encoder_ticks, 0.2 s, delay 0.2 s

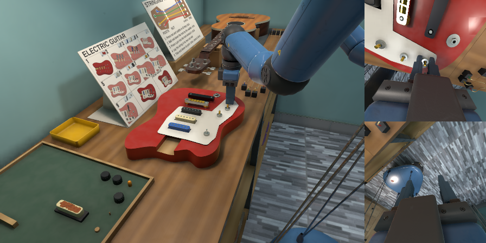R joints 32 -4 116 0 -112 -29, 355 -386 114, 1 0 -100, -5 -100 0, 60. L joints -34 24 71 0 -95 64, 493 -67 66, -1 0 -100, 49 -87 0, 17. Torso joints 771. Base. Camera 8 630 529, 61 -57 -55, -70 -71 -4
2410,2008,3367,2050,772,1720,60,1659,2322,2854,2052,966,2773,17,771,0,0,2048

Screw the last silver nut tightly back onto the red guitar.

2410,2009,3366,2050,772,1721,60,1659,2324,2851,2049,968,2189,0,771,0,0,2048
